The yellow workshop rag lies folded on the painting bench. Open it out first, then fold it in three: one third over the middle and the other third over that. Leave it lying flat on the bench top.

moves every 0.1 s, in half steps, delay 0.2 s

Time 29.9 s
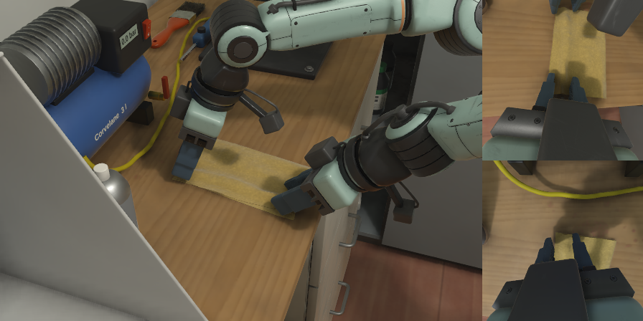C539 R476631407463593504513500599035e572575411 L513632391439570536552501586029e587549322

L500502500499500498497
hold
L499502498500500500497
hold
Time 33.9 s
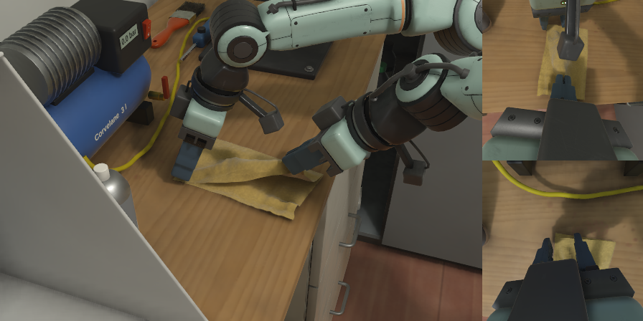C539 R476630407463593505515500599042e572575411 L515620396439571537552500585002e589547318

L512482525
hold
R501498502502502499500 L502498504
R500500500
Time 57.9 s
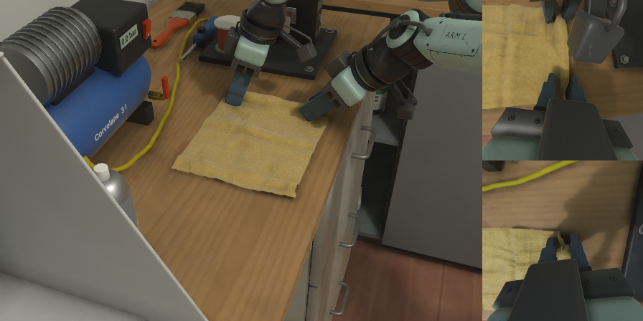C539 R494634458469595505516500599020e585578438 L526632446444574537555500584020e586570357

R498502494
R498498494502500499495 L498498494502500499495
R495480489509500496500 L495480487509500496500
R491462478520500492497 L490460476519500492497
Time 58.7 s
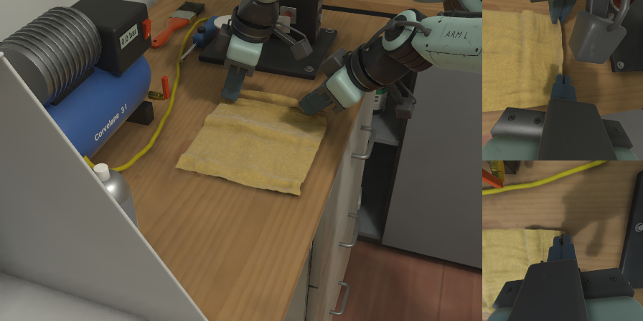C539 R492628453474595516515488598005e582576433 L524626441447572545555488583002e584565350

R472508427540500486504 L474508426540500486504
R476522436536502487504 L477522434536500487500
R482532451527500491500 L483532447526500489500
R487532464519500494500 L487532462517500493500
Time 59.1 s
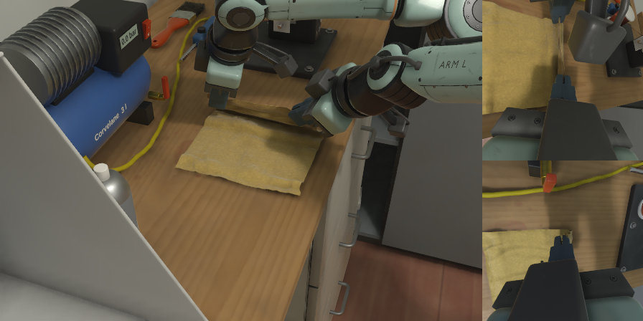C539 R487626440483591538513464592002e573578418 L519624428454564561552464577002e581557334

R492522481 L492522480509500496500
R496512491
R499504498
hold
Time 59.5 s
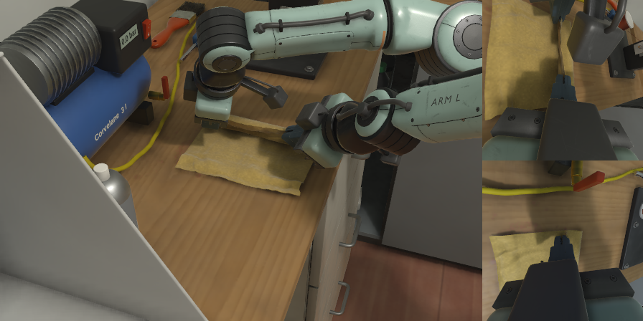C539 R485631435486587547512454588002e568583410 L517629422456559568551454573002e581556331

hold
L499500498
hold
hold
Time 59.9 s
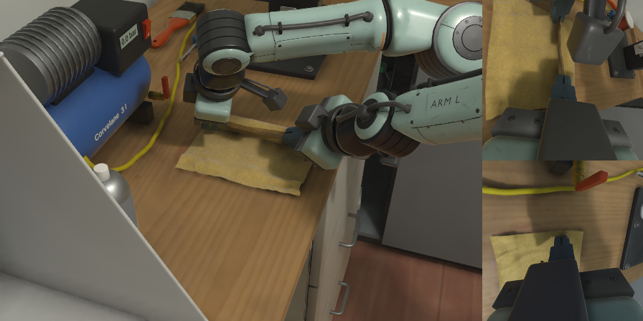C539 R484631434486587547512454588002e568583410 L517629422456559568551454573002e581556331

L500500500
hold
hold
R499500498491500504534 L499502498491500504534
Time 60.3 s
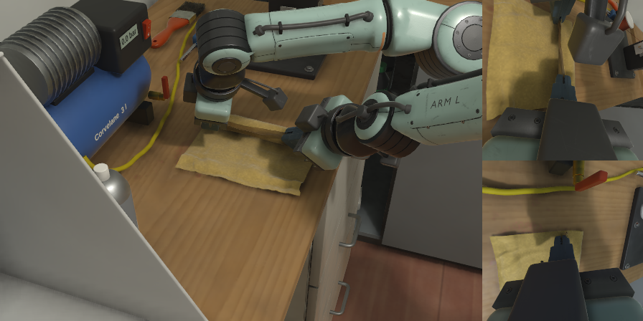C539 R485631434486587547512454588002e568583410 L516629422456559568551454573002e580556330

R499502498481500506500 L498504494481500508500
R499504498470500510500e518490544 L500504494471500509500
R499506498464500513500 L499506492466500512500
R498508496460500514500 L497506493462500513500
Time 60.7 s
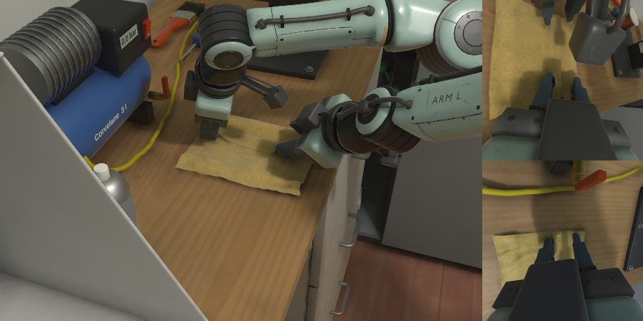C539 R484631434484589542513460591036e568582412 L516630421455562564552460576036e581556331

R498506494460500514500 L497508493462500513500e501508519
R496506491463500515500 L496508491464500513500e502506521
R493506483465500514500 L495508483468500511500e502504516
R490504470472500511500 L489502472474500511500e502500506
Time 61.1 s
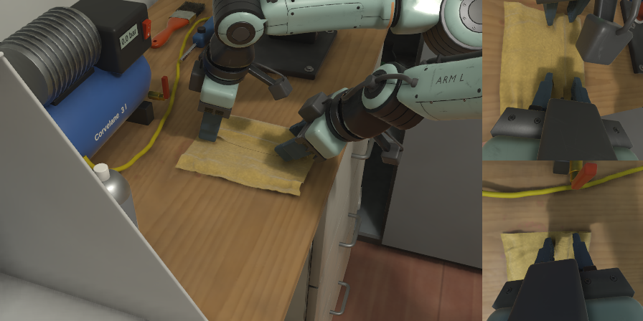C539 R484633434476595521515482597036e572580420 L516631420449570550554481582036e581557333

R484500457481500506500 L487498462480500508500
R481484449488500503500 L483488453485500506500
R482468445493500503500 L484478446491500506500
R481456438496498506500 L485464441498502505500
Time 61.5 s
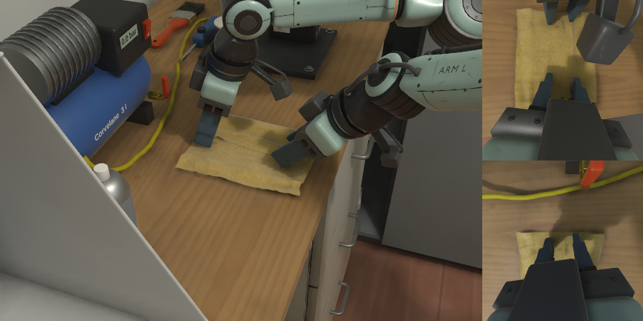C539 R482633429470595507516498599036e575580425 L514631415445574539555497583036e581557334

R482458430499496509500 L490458439500504506500
R483470431503494512500 L493466440502504506500
R485484443503494512500 L496482448504504505500
R492494464 L498494464503504503500
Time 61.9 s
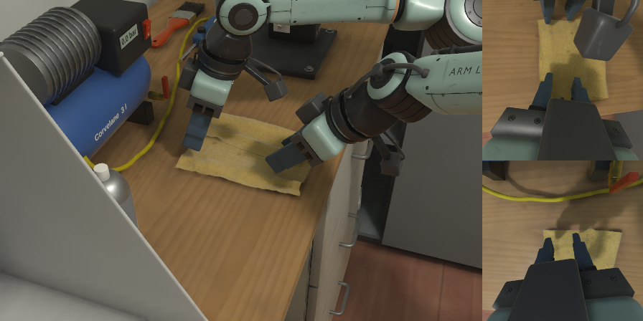C539 R479626418467594505515500599036e573579420 L512625406443573539556500583036e582553327

hold
hold
hold
hold
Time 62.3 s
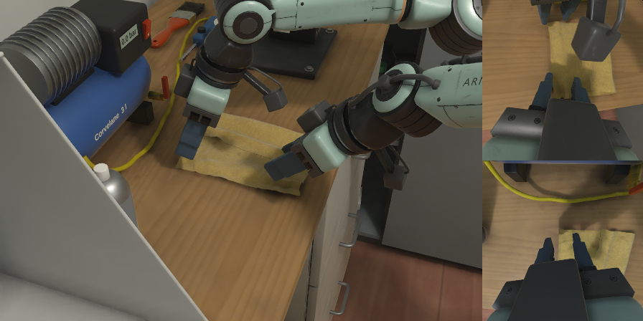C539 R477625412463593505513500599036e573577417 L511624400443571541558500582036e584551321

R498514505 L500514504
R495528509 L497528508
R496538510 L497538510
R497538508 L497538508
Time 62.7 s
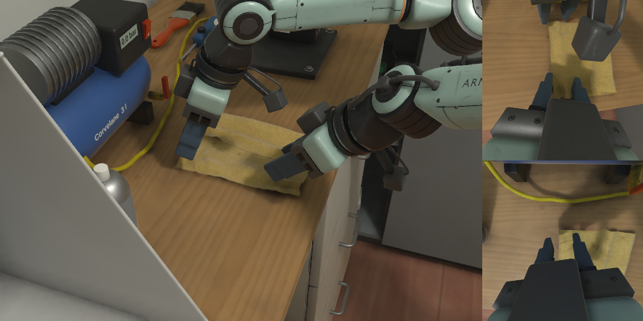C539 R477626412463593505513500599036e573577418 L511625400443571541558500582036e584551321

R498534505 L500532504
R499530503 L501528502
R500520500500498500500
L500508500
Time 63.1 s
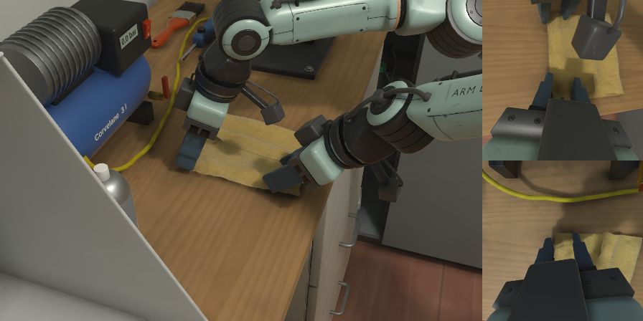C539 R477632414463593505513500599036e573579419 L511631401443571541558500582036e583552325

L500502500500498500500
hold
hold
hold
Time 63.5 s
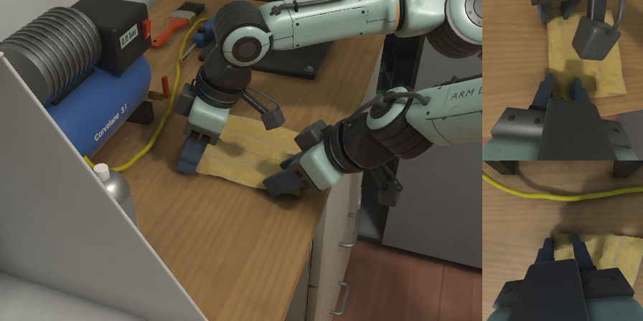C539 R477634414463593504512500599036e573579420 L511632401442571541558500582036e583552326

R501502502500500500493 L501502502500500500493
R500502504 L502502504
R501502508500500500493 L501502508500500500493
R501502508 L501502508
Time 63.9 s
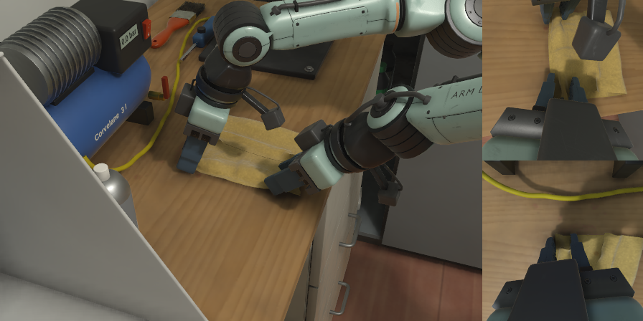C539 R477634414463593504512500599029e573579420 L511632401442571540557500582029e583552326

R502502510500500500493 L502502510500500500493
R501502508 L504502509
R501502508500500500494 L503502507500500500494
R500500506 L502500506
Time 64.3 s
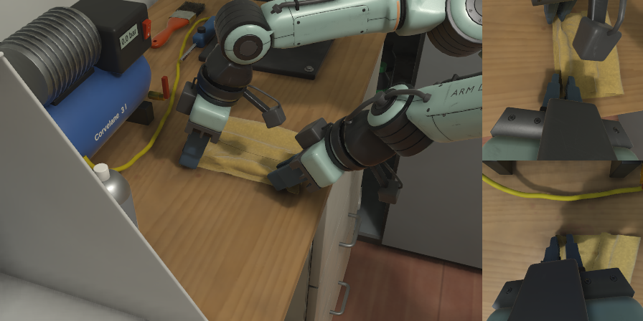C539 R477634415463593504512500599015e573579420 L511632403442571540557500582015e584553327

R500492506498502501497 L502492506498500501497
R500482506496502502500 L503484507496500502500
R500476506494500502497 L503478507494500502497
R502474506 L504478505
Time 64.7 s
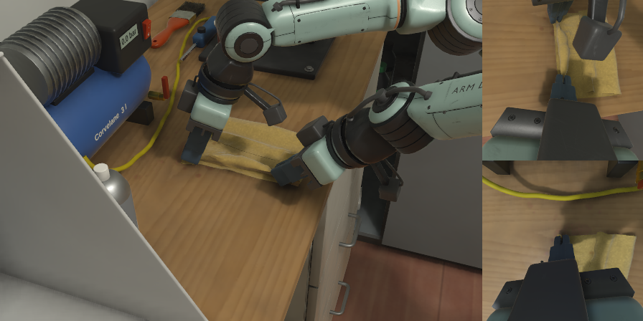C539 R477633416463593504512501599002e574579421 L511632404442571540557500582002e584553328

L503484503496502500500
R501492502498500501504 L501492502497502499504
L500498500
L500500500500500500500
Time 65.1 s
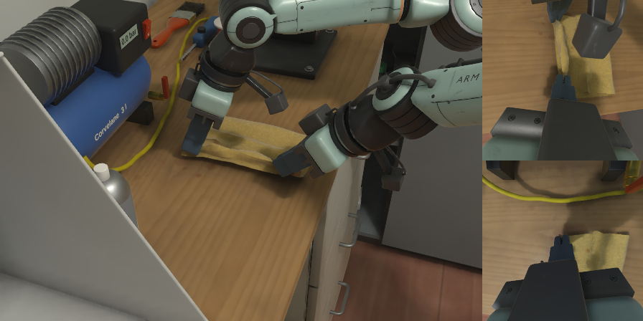C539 R478630417462593502512503599002e575577422 L512629405441571538557503582002e584552327

hold
hold
hold
hold
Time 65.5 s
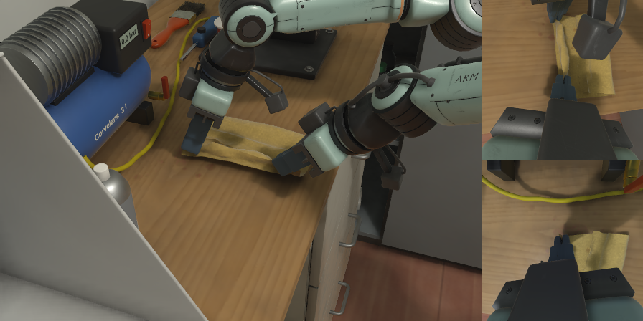C539 R478630417462592501512504599002e575577422 L512628405441571538557503582002e584552327

R504486516494500502500 L506488515493500503500
R510472530485500506500 L512476530485500506500
R518466549476500510500 L520470550476500510500
R522472560467500514500 L522476560468500511500
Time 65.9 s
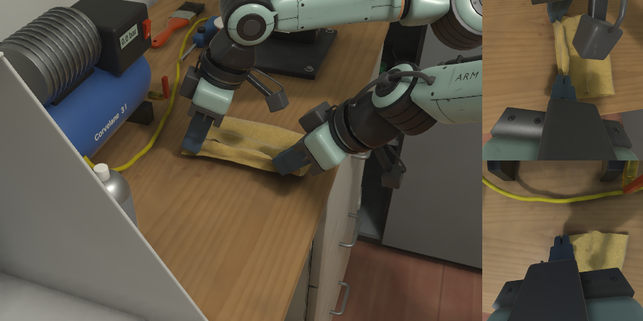C539 R478629418461592500512505599002e575577422 L512628405441572537557505582002e584552327

R522486564462500513500e550504579 L524490564462500513500
R522500564460500514500 L522502560460500514500
R520514559462500513500 L521514556462500513500
R519522551464500513500 L519522551464500513500
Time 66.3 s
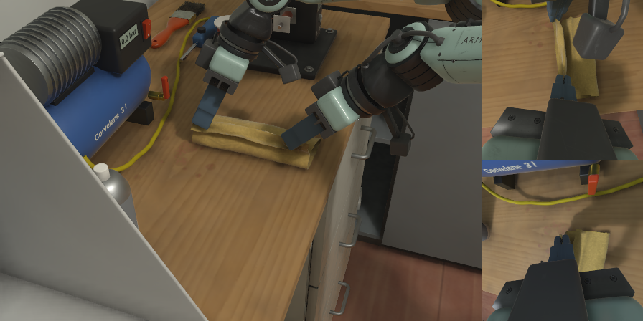C539 R482625427455588483511524596002e582575432 L516624415436573524557524579002e586555337

R515528541472500511500 L516528539472500511500
R510528530481500508500 L512530530481500508500
R506520519489500505500 L507520517491500504500
R501510508 L503512507
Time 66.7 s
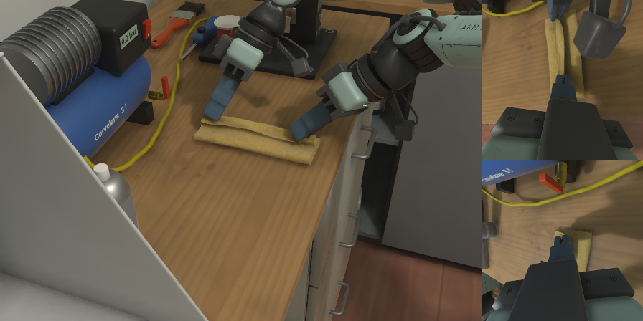C539 R485628436449579467509543590002e589579444 L519628423431571510554543573002e588562351

L501502502498500501500
hold
hold
hold
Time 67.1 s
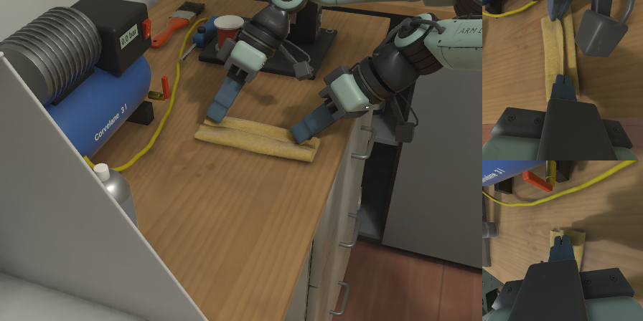C539 R486630437448577465508546589002e590581446 L520630425430571508553545571002e589565355

R499500498511500495538 L500498500511500495538
R499500498520500492500 L499498498520500492500
R501498497532500489500 L498496496532500489500
R500500500538500487500 L498498496538500487500
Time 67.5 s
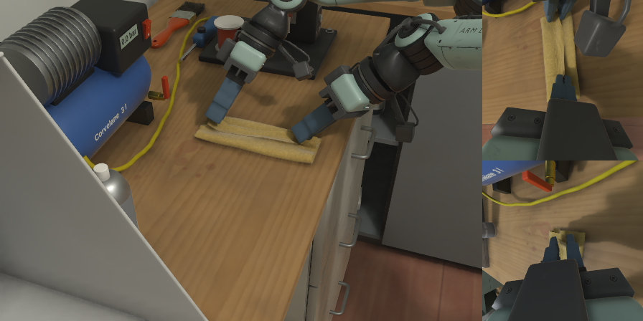C539 R485630437449579467509543590032e590581446 L520630425430571510554543572017e589565354

R501502502541500485500 L500500500541500485500
R501504502543500484500 L503500501543500483500
R502504504543500484500 L501502502543500483500
R502504506543500484500 L502500504543500484500
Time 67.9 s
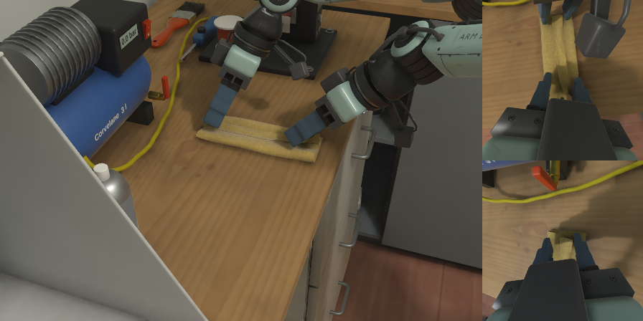C539 R485630437455588485511523597040e587577440 L519629425436573525556522579040e587560347

R508502519540500486500 L507502517540500486500
R511502532534500488500 L513500531534500488500
R519500551523500493500 L518498549522500491500
R522492560 L522492558509500496500
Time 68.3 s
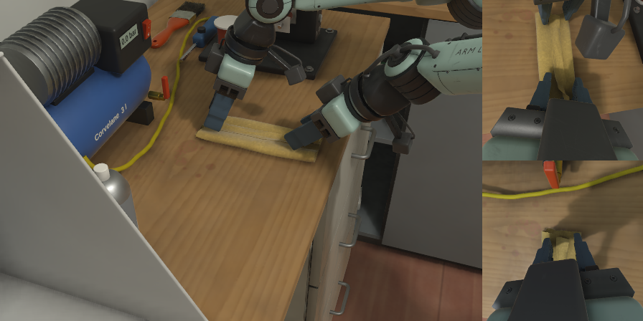C539 R486631439464593507512498599040e583575432 L520630426443570542557497582040e585557341

R521466552496500502500 L521466552496500502500
R523436534486500503500 L523438536487500505500
R532412504484500504500 L535414505485500506500
R546406481489500505500 L546408481486500503500
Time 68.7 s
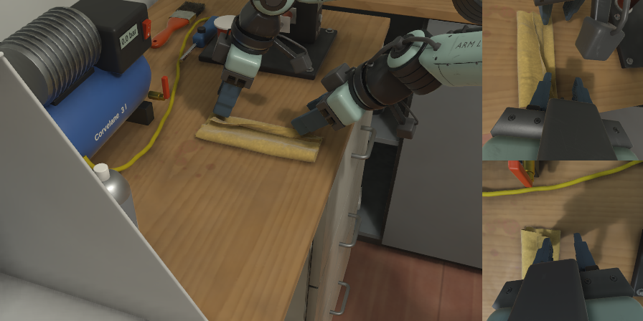C539 R490628448465593512512492599040e584573433 L523627435444569546557492582040e586559344

R548418470493500503500 L548420470
R541438473e543460500 L541438473494500502500
R523464482 L523466482
hold
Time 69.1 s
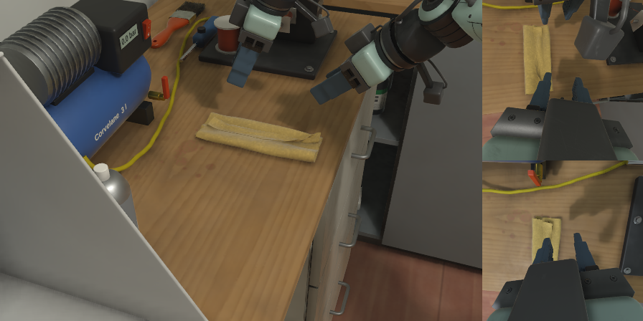C539 R497613445463593506512499599040e592566433 L531612432442571541557499582040e590554341

R503496497498500501500
hold
hold
L500500500
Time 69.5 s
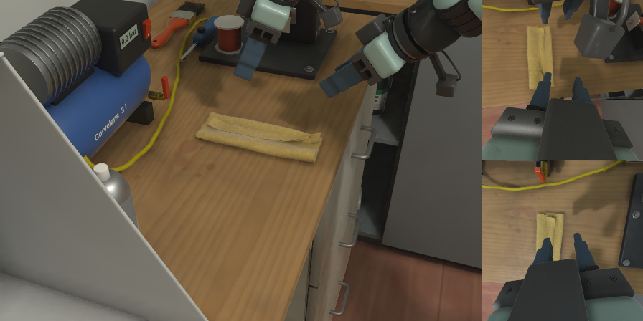C539 R499610443463593505512500599040e595563434 L533609431442571540557500582040e592552338

R492512497499502498486 L492510497499500498494
R481532486500506496500 L482528492498498496500
R466556475499510492500 L466552486498496494500
R451578464498514490500 L453572480498492494500
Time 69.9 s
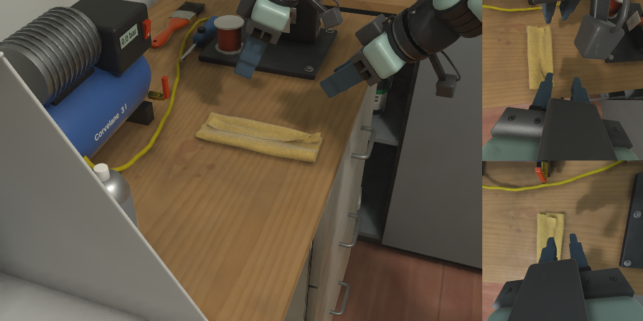C539 R498611443463593505513500599026e595563434 L532610430442571540557500582034e591552338

R448582463499516492500 L450574479496492495500
R456572466500514494500 L458564481496492495500
R471548477500510496500 L471542488
R485526489 L484524493
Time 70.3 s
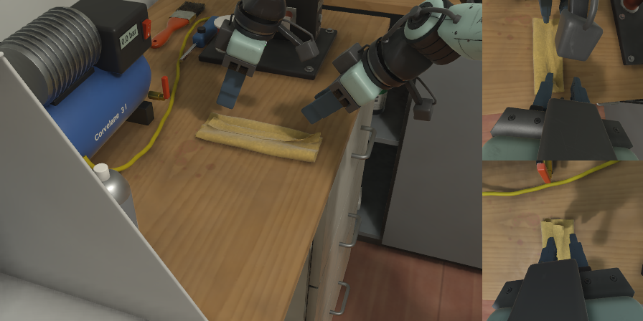C539 R491623438468595506520500598026e585570431 L525621428443573537554500584034e588555340

L495508498
hold
hold
L500500500
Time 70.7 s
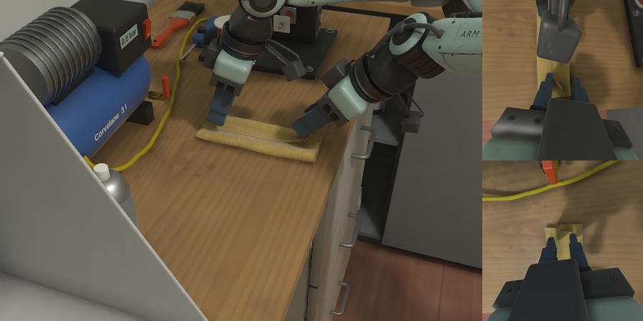C539 R488628436470595507524500597026e580575429 L522625426443574535553500585034e586558342

R500502500 L500502500
R497514499496500500500 L500512500e493504499
R495526498492500501500 L500522500
R495532498492500501500 L500530500
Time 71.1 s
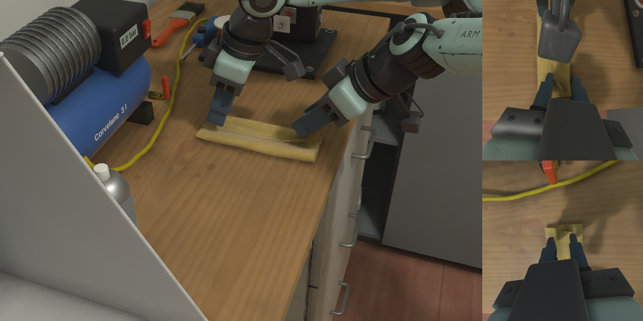C539 R488628436470595507524500597026e580575429 L522625426443574535553500585034e586558341

R497528499494500502500 L500530500
R500518500 L500522500
R500508500
hold
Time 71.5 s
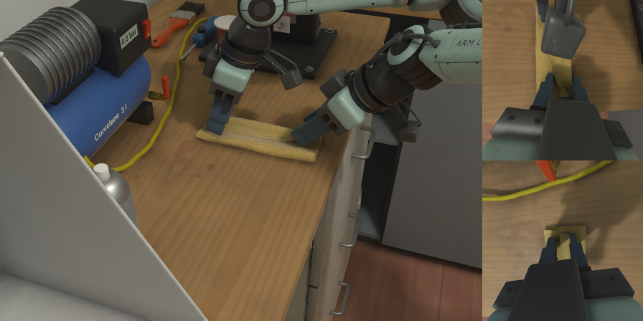C539 R487633435469595504524504597026e580576430 L522630426443574535553500585034e585559342

hold
hold
R502500504498500501493 L502500499500500500493
R501500508
